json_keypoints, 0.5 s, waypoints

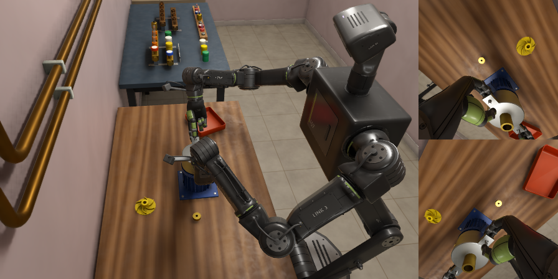R 473 -198 961, -2 88 -47, -3 -47 -88, 21, tips 16 36 122, 24 71 125, 6 72 125, -10 41 58, -21 40 53. L 473 -42 964, -3 -89 -46, 6 -46 88, 29, tips 15 -29 124, 25 -72 126, 7 -74 127, -10 -40 64, -21 -39 57. Base. Camera 552 734 1772, -11 -74 -66, -99 13 2
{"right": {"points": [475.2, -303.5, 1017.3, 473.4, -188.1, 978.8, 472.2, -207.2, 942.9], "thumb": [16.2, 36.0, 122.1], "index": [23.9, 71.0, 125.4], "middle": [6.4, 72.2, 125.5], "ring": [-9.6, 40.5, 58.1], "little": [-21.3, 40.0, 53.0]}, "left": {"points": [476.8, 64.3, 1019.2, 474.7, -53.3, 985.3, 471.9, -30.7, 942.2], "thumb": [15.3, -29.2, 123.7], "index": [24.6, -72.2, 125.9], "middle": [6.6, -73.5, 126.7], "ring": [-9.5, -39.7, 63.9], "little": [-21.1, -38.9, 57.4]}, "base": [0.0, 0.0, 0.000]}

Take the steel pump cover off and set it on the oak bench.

{"right": {"points": [475.1, -303.9, 1023.8, 473.3, -187.6, 986.8, 472.2, -208.7, 947.5], "thumb": [15.2, 26.0, 124.9], "index": [23.1, 65.7, 124.8], "middle": [6.3, 66.2, 125.1], "ring": [-9.6, 39.9, 65.5], "little": [-21.4, 38.6, 59.5]}, "left": {"points": [476.2, 65.7, 1024.3, 473.7, -48.7, 984.0, 471.7, -32.3, 953.0], "thumb": [15.1, -26.1, 124.4], "index": [23.2, -62.9, 124.9], "middle": [5.8, -62.0, 123.7], "ring": [-9.6, -40.1, 65.5], "little": [-20.9, -38.9, 58.7]}, "base": [0.0, -0.2, 0.000]}
